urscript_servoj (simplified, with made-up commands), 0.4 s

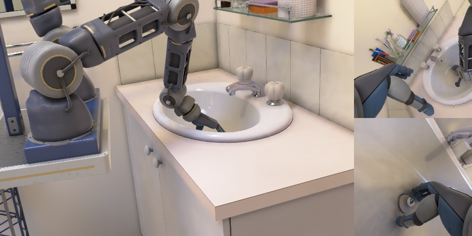R joints -24 70 27 104 60 -52 -31, 614 179 734, 0 0 -100, 100 -10 0, 65, tips 13 1 104, 18 81 104, 3 76 105, -11 73 103. L joints 6 -17 -33 124 20 43 -51, 487 316 1209, 0 0 -100, -100 0 0, 81, tips 13 10 103, 18 -89 104, 3 -89 105, -11 -90 102. Torso joints 574. Camera 358 -1109 1316, 11 93 -35, 98 -15 -9
right: servoj([-0.4158, 1.2269, 0.4705, 1.8211, 1.0506, -0.9071, -0.5436])
right: rq_move(50)
right: set_thumb([0.013, 0.001, 0.104])
right: set_index([0.018, 0.081, 0.104])
right: set_middle([0.003, 0.076, 0.105])
right: set_ring([-0.011, 0.073, 0.103])
left: servoj([0.1003, -0.2959, -0.5701, 2.1588, 0.3496, 0.7505, -0.8901])
left: rq_move(0)
left: set_thumb([0.013, 0.010, 0.103])
left: set_index([0.018, -0.089, 0.104])
left: set_middle([0.003, -0.089, 0.105])
left: set_ring([-0.011, -0.090, 0.102])
set_torso([0.574])

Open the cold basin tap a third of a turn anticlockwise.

right: servoj([-0.3775, 1.1023, 0.5085, 1.8952, 1.1318, -0.8976, -0.6086])
right: rq_move(24)
right: set_thumb([0.013, -0.003, 0.104])
right: set_index([0.017, 0.082, 0.105])
right: set_middle([0.003, 0.083, 0.105])
right: set_ring([-0.011, 0.082, 0.102])
left: servoj([0.1008, -0.2972, -0.5701, 2.1593, 0.3489, 0.7511, -0.8899])
